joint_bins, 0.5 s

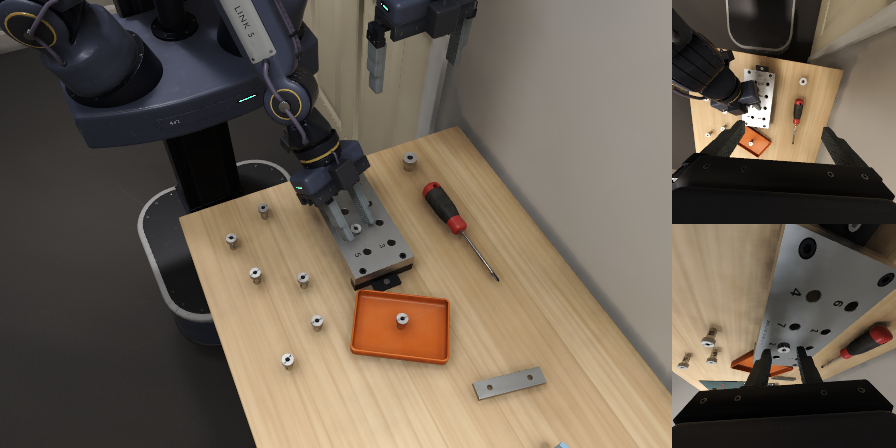R joints -60 67 -33 99 -15 0 42, 515 103 857, 56 18 -81, -31 95 0, 36. L joints -10 20 0 87 -20 78 16, 470 209 1088, 0 0 -100, 0 100 0, 110. Torso joints 521. Camera 947 -161 1567, -51 27 -81, 47 89 0

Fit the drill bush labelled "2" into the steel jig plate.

122 85 127 144 121 152 116 83 128 128 128 128 128 128 128 255 128
